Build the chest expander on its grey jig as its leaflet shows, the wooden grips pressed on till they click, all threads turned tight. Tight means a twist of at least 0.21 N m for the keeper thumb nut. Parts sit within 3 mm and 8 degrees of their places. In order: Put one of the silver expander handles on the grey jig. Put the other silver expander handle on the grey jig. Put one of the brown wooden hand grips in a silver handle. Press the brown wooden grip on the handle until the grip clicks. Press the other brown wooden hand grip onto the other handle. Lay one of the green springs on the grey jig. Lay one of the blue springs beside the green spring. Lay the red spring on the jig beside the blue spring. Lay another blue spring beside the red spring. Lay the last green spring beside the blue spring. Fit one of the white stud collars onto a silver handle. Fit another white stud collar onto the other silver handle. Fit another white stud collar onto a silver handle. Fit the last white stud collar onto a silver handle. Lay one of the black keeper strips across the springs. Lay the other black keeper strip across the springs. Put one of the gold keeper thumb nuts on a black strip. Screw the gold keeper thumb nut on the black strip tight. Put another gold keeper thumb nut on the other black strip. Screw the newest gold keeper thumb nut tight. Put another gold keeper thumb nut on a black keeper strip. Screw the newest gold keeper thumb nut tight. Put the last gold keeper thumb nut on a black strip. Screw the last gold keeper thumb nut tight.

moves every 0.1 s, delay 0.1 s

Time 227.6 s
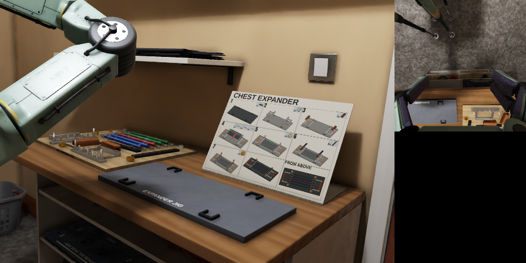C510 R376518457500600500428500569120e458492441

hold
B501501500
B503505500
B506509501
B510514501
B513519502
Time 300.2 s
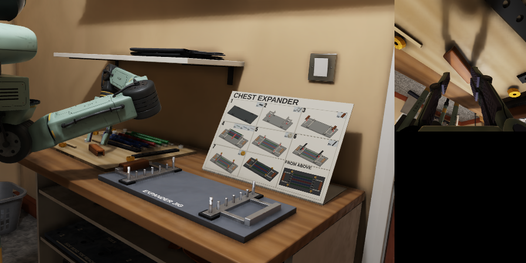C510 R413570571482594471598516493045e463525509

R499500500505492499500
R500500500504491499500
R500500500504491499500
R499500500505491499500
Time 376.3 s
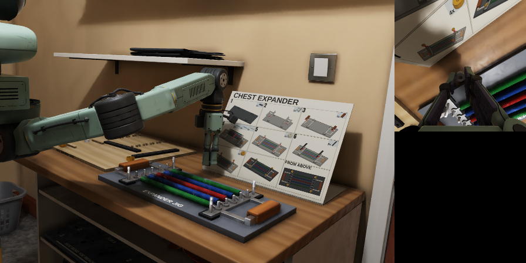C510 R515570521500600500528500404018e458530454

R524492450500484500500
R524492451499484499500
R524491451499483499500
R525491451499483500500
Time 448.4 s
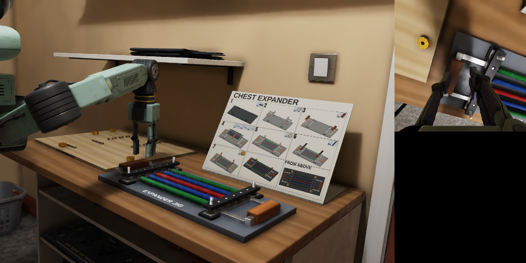C510 R461567528500600500594500465040e425525445

R476507545500481501500
R479508539500481501500
R484509529501482500500
R489508520501485500500
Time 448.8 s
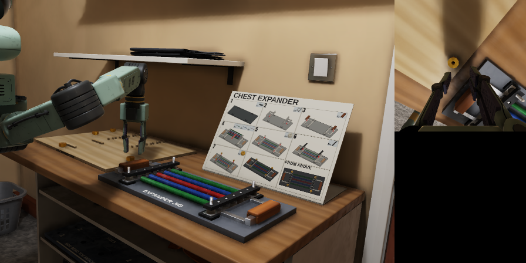C510 R451570545500600500600500494040e434525457

R494506512500490500500
R497504506500495500500
hold
hold
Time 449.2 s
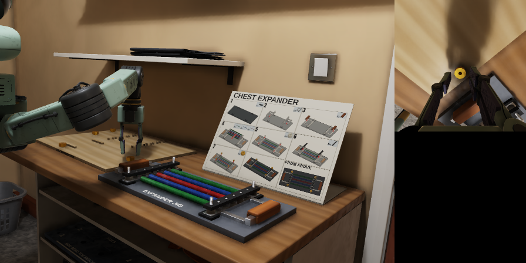C510 R448572550500600500600500507040e438526461

hold
R501507500
R501513500
R500513500
R500509500
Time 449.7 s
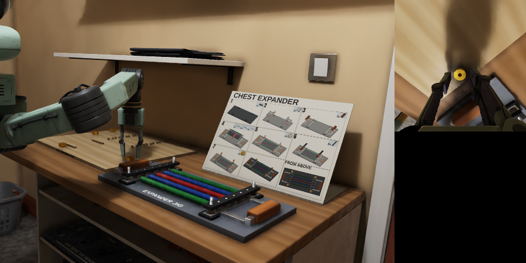C510 R448575550500600500600500507040e438528461

hold
R500501500
R500500500501500500476
hold
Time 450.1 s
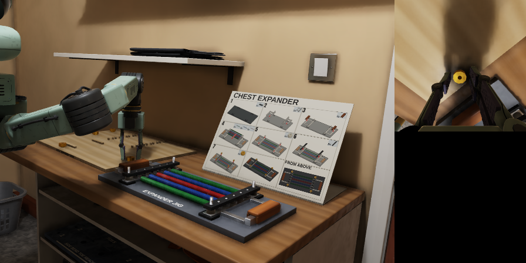C510 R448578550500600500600500507040e438529461

hold
hold
hold
hold
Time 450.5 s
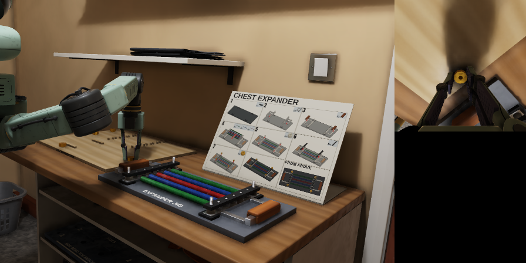C510 R448578550500600501600500507026e438529460

hold
R500499500500496500500
R501497499500492500500
R502495498500487500500
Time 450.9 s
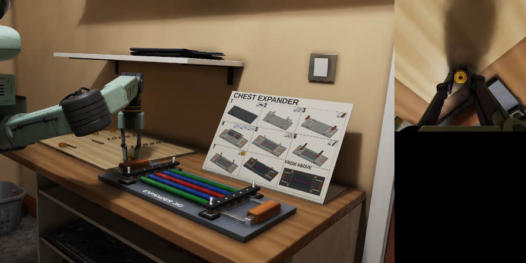C510 R448578550500600501600500509026e438530460

R503495497499483500500
R505494497499482500500
R506493496500482500500
R507493494500481500500e497497497
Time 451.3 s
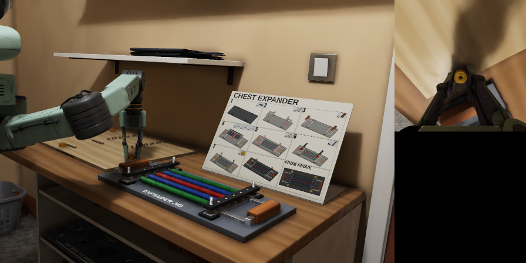C510 R450575549500600500595500531026e439531460

R508493494500482500500e494489496
R509493493500482500500e495493497
R511493492500482500500e498501497
R512493491500482500500e497498497
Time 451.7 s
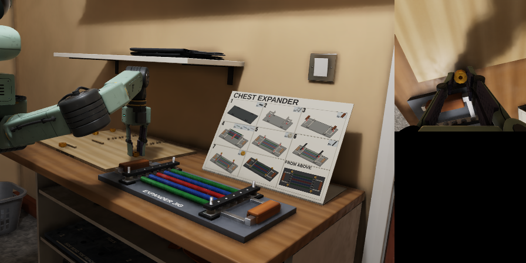C510 R453572546500600500582500557026e437530459

R513492490500482500500e494491496
R514492490500482500500e495494496
R516493489500482500500e498500497
R517494487499481500500e496497496
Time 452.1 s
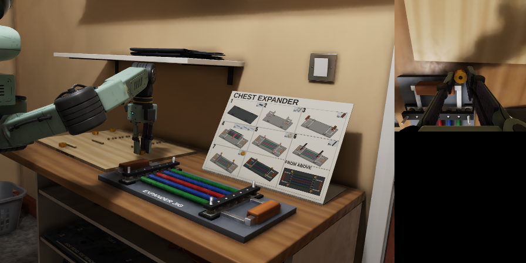C510 R459569542499600500564500577026e436528457

R518494486499481499500e494492496
R518494487500482499500e496496497
R518495487500482500500e499503497
R517496487500481500500e500504498
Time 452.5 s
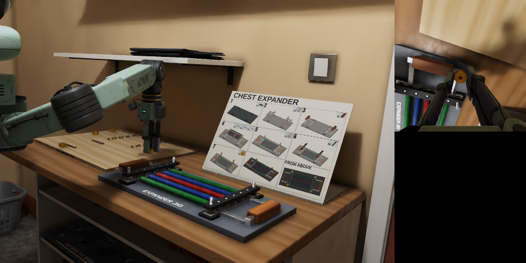C510 R467566537500600500540500592026e434527456

R516496488500481500500e498498498
R515495489500481499500e496492499
R513495490500482499500e497495499
R512496491500482500500e500501500
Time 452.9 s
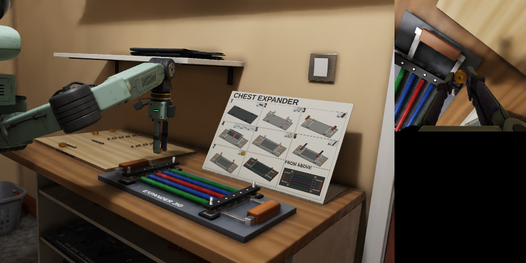C510 R474564532499600500513500599026e433526455

R511497492500482500500e502503501
R510497493500481500500e499497500
R508496494499482500500e497491501
R507496494499482499500e498494501
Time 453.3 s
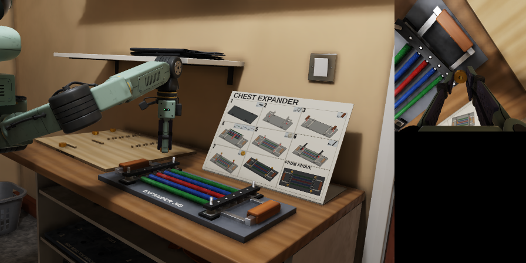C510 R479563528499600500485500599026e433526455

R507497495500482499500e500501500
R505498496500482500500e502504500
R504498498500482500500e503504501
R502498499500485500500
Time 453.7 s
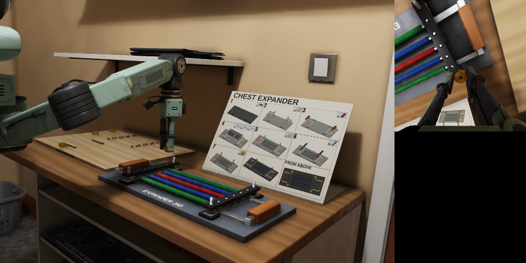C510 R482562526500600499459500591026e433526455

R501499499500490500500
R501499499500495500500
hold
hold
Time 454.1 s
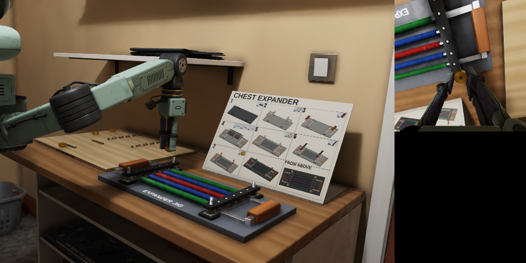C510 R483561526500600500445500583026e434527455

R500500500500500500500
R500500500500499500500
R503502500500493500500
R506503499500487500500
R507504499500486500500
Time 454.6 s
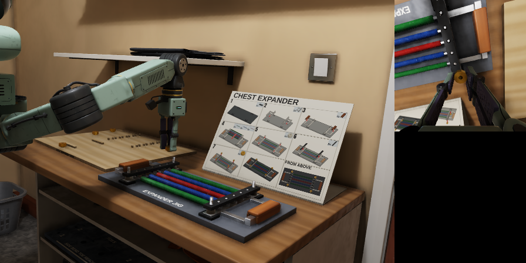C510 R483561526500600500441500581026e434527455

R506504499500488500500
R505504499500492500500
R504505500500494500500
R503507500
